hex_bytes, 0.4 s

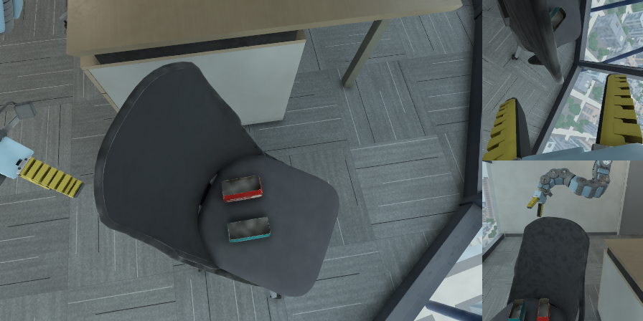R -324 559 134, 54 80 -27, 75 -60 -26, 92. Base. Camera 1561, 0 95 32, 100 0 0

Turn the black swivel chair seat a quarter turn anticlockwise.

78382574E7A87D17FE003800800800
